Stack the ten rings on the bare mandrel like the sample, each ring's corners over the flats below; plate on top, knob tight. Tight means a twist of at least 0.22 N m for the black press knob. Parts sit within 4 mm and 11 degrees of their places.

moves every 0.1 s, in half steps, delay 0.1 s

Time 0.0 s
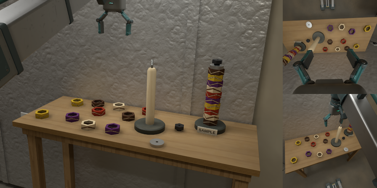C518 R475529513500600500406500533096e468480490

hold
R501512504499498499500
R501528513499492496500
R503556527495480488500
R504580540489462480500
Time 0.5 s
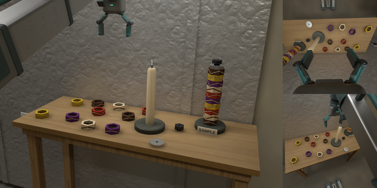C518 R475534515504600499404504527096e467484492

R505598547484448471500
R507604551477438467492
R505604553473434465500
R505602553469434466488
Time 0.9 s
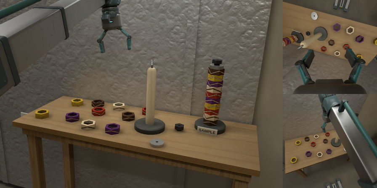C518 R476550523521597491402521495088e458500504

R504602551466434469500
R505602550463436469489
R505600550459438470500
R505600550456440473495
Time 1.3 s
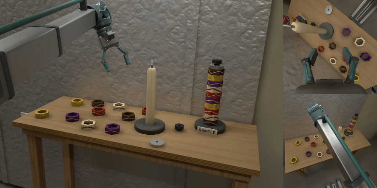C518 R477567531543589484417532455072e448520516

R504600551451442474500
R507604548449444474500
R505606550444448475500
R507608548443450477500
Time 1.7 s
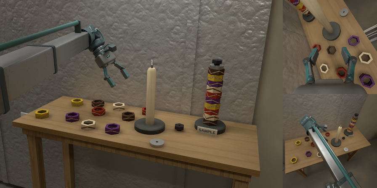C518 R478584540562575477442524422070e439542528

R511608544446456480500
R517612536451464483500
R523600522464476487500
R524580511478486493500
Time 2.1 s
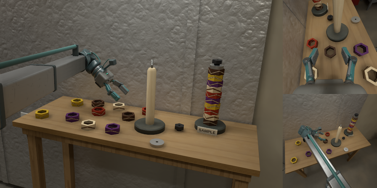C518 R481605547576559472464502407070e435567537

R517550501
R510526496497498500500
hold
hold
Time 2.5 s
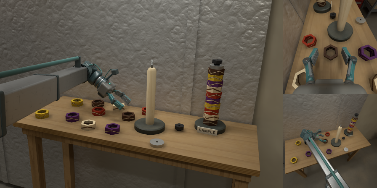C518 R483609546577557472466500406070e436574538

hold
R500502500
R509514497
R517532492500502500500
R523550490500504500500
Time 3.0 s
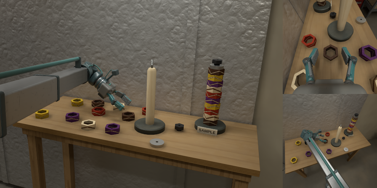C518 R484611546577558472465500406070e438575537

R525558488
R517550492
R512536495500500500476
R503520497
